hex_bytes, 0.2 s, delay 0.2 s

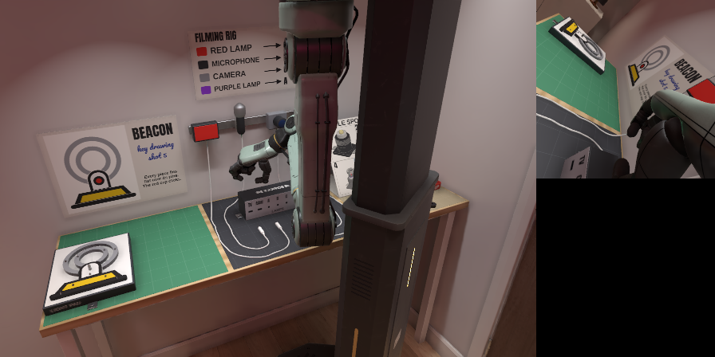R -84 548 1078, -20 95 25, -98 -20 -3, 22, tips 23 28 129, 23 85 131, 8 52 90, -13 48 80. Base. Camera 1493, -1 45 89, 100 3 0

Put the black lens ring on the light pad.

73169C7DF8477D79CECE9800800800800800800800800800800800800800800800
